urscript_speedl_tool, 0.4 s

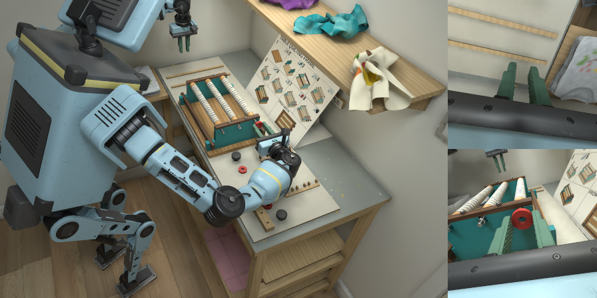R 159 873 979, -40 1 92, 92 0 40, 30. L -153 821 1430, -1 100 0, -91 -1 -41, 20. Base. Camera 992, 2 71 70, 100 -3 0

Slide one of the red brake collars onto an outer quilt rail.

speedl(in_tool([0.000, -0.006, 0.010, 0.02, 0.02, 0.00]), a=5) # right
rq_move(255) # right
speedl(in_tool([0.000, 0.000, 0.000, 0.00, 0.00, 0.00]), a=5) # left
rq_move(210) # left
set_base([0.000, 0.000, 0.000])
